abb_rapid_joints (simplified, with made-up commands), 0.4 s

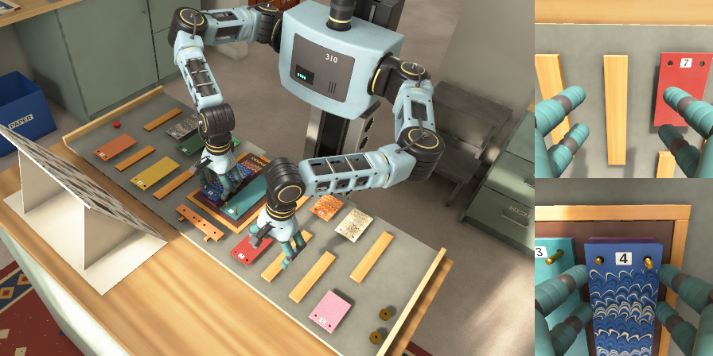R joints 103 16 -111 84 105 -75 153, 495 -35 45, 0 0 -100, 0 -100 0, 53, tips 19 -35 131, 19 35 131, -19 35 131, -19 -35 131. L joints 91 35 -88 70 -90 93 -54, 578 218 83, 0 0 -100, 1 -100 0, 63, tips 19 40 131, 19 -39 131, -19 -39 131, -19 39 131. Torso joints 657. Base. Camera 1044 506 862, -57 -40 -71, -63 78 6
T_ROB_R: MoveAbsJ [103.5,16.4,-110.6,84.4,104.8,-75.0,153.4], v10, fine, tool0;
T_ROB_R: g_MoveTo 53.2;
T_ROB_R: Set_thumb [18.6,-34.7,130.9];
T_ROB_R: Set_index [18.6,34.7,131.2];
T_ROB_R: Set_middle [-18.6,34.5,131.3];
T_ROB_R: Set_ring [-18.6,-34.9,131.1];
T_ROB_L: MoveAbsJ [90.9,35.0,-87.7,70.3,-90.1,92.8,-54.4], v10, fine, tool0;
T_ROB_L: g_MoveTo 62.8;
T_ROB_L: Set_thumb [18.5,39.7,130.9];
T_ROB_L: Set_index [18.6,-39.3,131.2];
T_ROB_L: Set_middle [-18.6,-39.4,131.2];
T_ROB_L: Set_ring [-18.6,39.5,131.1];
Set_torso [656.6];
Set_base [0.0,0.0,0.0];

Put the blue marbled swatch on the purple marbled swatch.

T_ROB_R: MoveAbsJ [102.9,16.3,-110.7,84.2,104.4,-74.6,153.4], v20, fine, tool0;
T_ROB_R: g_MoveTo 58.8;
T_ROB_R: Set_thumb [18.6,-36.9,130.9];
T_ROB_R: Set_index [18.6,36.9,131.1];
T_ROB_R: Set_middle [-18.6,36.7,131.2];
T_ROB_R: Set_ring [-18.6,-37.1,131.0];
T_ROB_L: g_MoveTo 63.3;
T_ROB_L: Set_thumb [18.5,39.9,130.9];
T_ROB_L: Set_index [18.6,-39.7,131.2];
T_ROB_L: Set_middle [-18.6,-39.7,131.2];
T_ROB_L: Set_ring [-18.6,39.8,131.1];
Set_base [-0.1,0.0,0.0];
